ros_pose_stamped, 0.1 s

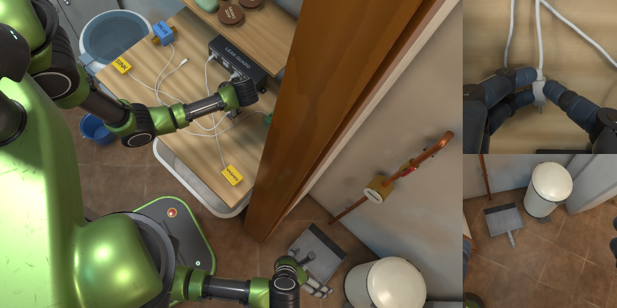R 438 -381 142, 59 -26 -76, 0 -95 32, 126, tips 0 -75 146, 12 74 147, -12 74 147. L 508 231 48, 0 0 -100, -21 98 0, 5, tips 0 11 144, 12 -11 146, -12 -11 146. Base. Camera 180 -324 1271, 19 31 -93, 87 -49 2
right_pose: {position: {x: 0.4382, y: -0.3813, z: 0.1416}, orientation: {x: 0.938, y: 0.048, z: 0.307, w: 0.153}}
right_gripper: {position: 0.1261}
right_thumb: {thumb_x: 0.0000, thumb_y: -0.0749, thumb_z: 0.1456}
right_index: {index_x: 0.0115, index_y: 0.0736, index_z: 0.1467}
right_middle: {middle_x: -0.0115, middle_y: 0.0736, middle_z: 0.1467}
left_pose: {position: {x: 0.5084, y: 0.2308, z: 0.0482}, orientation: {x: 0.104, y: -0.995, z: 0.001, w: 0.000}}
left_gripper: {position: 0.0049}
left_thumb: {thumb_x: 0.0000, thumb_y: 0.0111, thumb_z: 0.1442}
left_index: {index_x: 0.0115, index_y: -0.0110, index_z: 0.1464}
left_middle: {middle_x: -0.0115, middle_y: -0.0108, middle_z: 0.1461}
base: {forward: 0.0000, left: 0.0000, turn_left: 0.000}

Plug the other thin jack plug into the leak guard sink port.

right_pose: {position: {x: 0.4382, y: -0.3812, z: 0.1416}, orientation: {x: 0.938, y: 0.048, z: 0.307, w: 0.153}}
left_pose: {position: {x: 0.5101, y: 0.2860, z: 0.0564}, orientation: {x: 0.098, y: -0.995, z: 0.001, w: 0.001}}
left_gripper: {position: 0.0000}
left_thumb: {thumb_x: 0.0000, thumb_y: -0.0086, thumb_z: 0.1346}
left_index: {index_x: 0.0115, index_y: 0.0060, index_z: 0.1391}
left_middle: {middle_x: -0.0115, middle_y: 0.0055, middle_z: 0.1389}
base: {forward: 0.0000, left: -0.0001, turn_left: 0.000}
